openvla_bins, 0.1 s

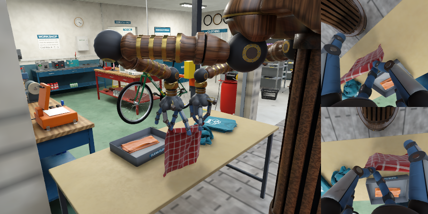R 242 87 1328, 3 96 29, -99 -2 15, 0, tips 0 -9 178, 116 0 177, -2 9 179, -116 0 177. L 61 109 1169, 3 96 29, -69 23 -69, 0, tips 0 5 178, 116 0 177, -11 -4 181, -115 0 177. Base. Camera 789, -3 -96 -29

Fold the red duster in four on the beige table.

128 128 128 128 128 128 0 128 128 128 128 128 128 128 128 128 128 128 128 128 128 128 128 128 128 0 128 128 128 128 128 128 128 128 128 128 128 128 128 128 128
